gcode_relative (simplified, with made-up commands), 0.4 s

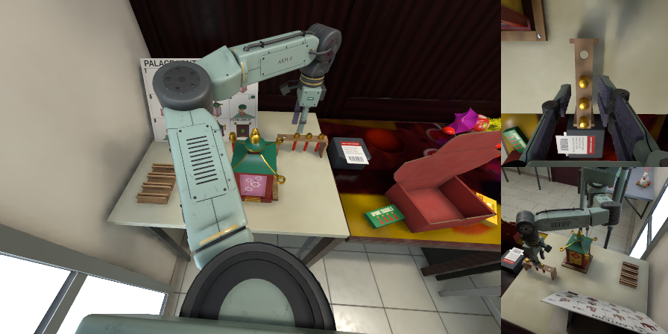R 763 -132 146, 0 1 -100, 100 1 0, 38. Base. Camera 232 5 548, 63 4 -78, 7 -100 0

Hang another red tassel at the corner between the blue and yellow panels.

G91 G1 X-1.1 Y-0.3 Z-15.6 A-0.4 B0.0 C0.1 S37.9
